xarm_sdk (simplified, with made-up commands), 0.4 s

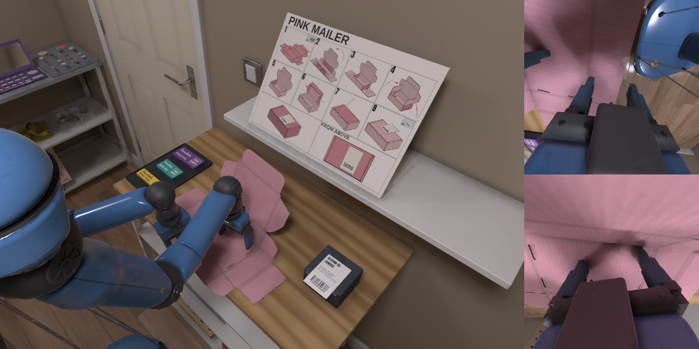R 525 -46 866, 5 -1 -100, 19 -98 2, 93. L 389 47 880, 8 -3 -100, -99 10 -8, 60. Base. Camera 86 -591 1808, 52 50 -70, 69 -72 0
right.set_servo_cartesian([524.9, -46.5, 865.9, 179.0, -2.7, 11.0])
right.set_gripper_position(842)
left.set_servo_cartesian([389.0, 46.8, 880.4, -175.2, -1.3, -95.7])
left.set_gripper_position(546)
base.move(0.0, 0.0, 0.0)

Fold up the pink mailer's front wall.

right.set_servo_cartesian([524.2, -46.7, 848.4, 177.5, -2.7, 10.6])
right.set_gripper_position(850)
left.set_servo_cartesian([391.6, 43.6, 873.4, -175.6, -0.2, -95.6])
base.move(0.1, 0.0, 0.0)
